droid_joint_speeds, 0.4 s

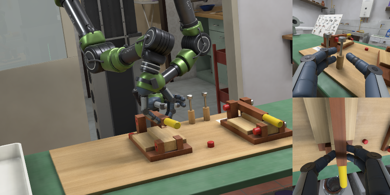R joints -21 30 79 -31 -110 -81, 626 -43 132, 9 21 -97, -7 98 20, 18, tips 0 -18 145, 12 17 146, -12 17 146. L joints -72 -24 94 -99 -68 -158, 365 111 85, 82 57 0, 57 -82 1, 21, tips 0 20 145, 12 -18 146, -12 -18 146. Torso joints 705. Base. Camera 2006 -485 586, -93 27 -26, 30 95 -12

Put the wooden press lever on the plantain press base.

[0.02, 0.05, -0.01, 0.01, -0.03, 0.00, 0.98, 0.000, 0.000, 0.000, 0.000, 0.000, 0.000, 0.000, 0.000, 0.000, 0.01, 0.00, 0.00, 0.00, 0.01, 0.00, 0.84, 0.000, 0.000, 0.000, 0.000, 0.000, 0.000, 0.000, 0.000, 0.000, 0.000, 0.000, 0.000, 0.000]
